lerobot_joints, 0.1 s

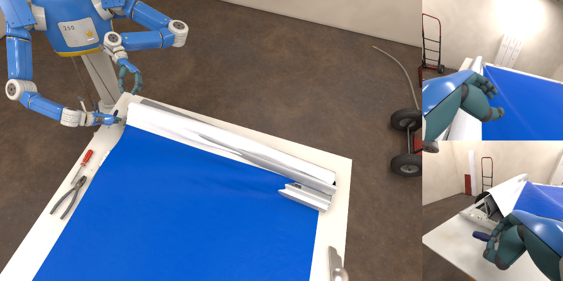R joints 45 26 -41 80 90 -68 -6, 521 50 34, -52 33 -79, 55 84 -1, 2, tips 18 34 106, 18 57 108, 6 44 66. L joints 54 58 -45 134 17 -99 149, 592 154 274, 76 -41 -50, -47 -88 0, 31, tips 15 -24 125, 24 -70 125, 6 -70 125. Torso joints 663. Base. Camera 1430 188 1161, -48 21 -85, 34 94 4
{"right_j1.pos": 44.7, "right_j2.pos": 26.1, "right_j3.pos": -41.0, "right_j4.pos": 80.2, "right_j5.pos": 90.0, "right_j6.pos": -67.6, "right_j7.pos": -5.6, "right_grip.pos": 2, "right_thumb_x.pos": 18.2, "right_thumb_y.pos": 34.1, "right_thumb_z.pos": 106.0, "right_index_x.pos": 18.4, "right_index_y.pos": 57.4, "right_index_z.pos": 107.7, "right_middle_x.pos": 6.4, "right_middle_y.pos": 44.1, "right_middle_z.pos": 66.1, "left_j1.pos": 54.1, "left_j2.pos": 58.2, "left_j3.pos": -45.0, "left_j4.pos": 133.6, "left_j5.pos": 17.5, "left_j6.pos": -99.0, "left_j7.pos": 149.0, "left_grip.pos": 32, "left_thumb_x.pos": 15.0, "left_thumb_y.pos": -23.9, "left_thumb_z.pos": 124.5, "left_index_x.pos": 23.7, "left_index_y.pos": -70.0, "left_index_z.pos": 125.1, "left_middle_x.pos": 6.4, "left_middle_y.pos": -69.7, "left_middle_z.pos": 125.5, "t1.pos": 663.5, "forward.pos": 0.0, "left.pos": 0.0, "turn_left.pos": 0.0}

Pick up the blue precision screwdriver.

{"right_j1.pos": 47.1, "right_j2.pos": 28.2, "right_j3.pos": -37.7, "right_j4.pos": 75.1, "right_j5.pos": 92.8, "right_j6.pos": -70.0, "right_j7.pos": -8.0, "right_grip.pos": 0, "right_thumb_x.pos": 18.2, "right_thumb_y.pos": 35.1, "right_thumb_z.pos": 105.1, "right_index_x.pos": 18.9, "right_index_y.pos": 54.7, "right_index_z.pos": 106.2, "right_middle_x.pos": 6.4, "right_middle_y.pos": 44.3, "right_middle_z.pos": 67.4, "left_j1.pos": 53.0, "left_j2.pos": 57.1, "left_j3.pos": -46.7, "left_j4.pos": 134.8, "left_j5.pos": 14.0, "left_j6.pos": -98.7, "left_j7.pos": 150.4, "left_grip.pos": 32, "left_thumb_x.pos": 14.7, "left_thumb_y.pos": -23.1, "left_thumb_z.pos": 123.8, "left_index_x.pos": 23.8, "left_index_y.pos": -70.4, "left_index_z.pos": 125.1, "left_middle_x.pos": 6.4, "left_middle_y.pos": -69.6, "left_middle_z.pos": 125.5, "t1.pos": 663.4, "forward.pos": 0.0, "left.pos": -0.1, "turn_left.pos": 0.0}
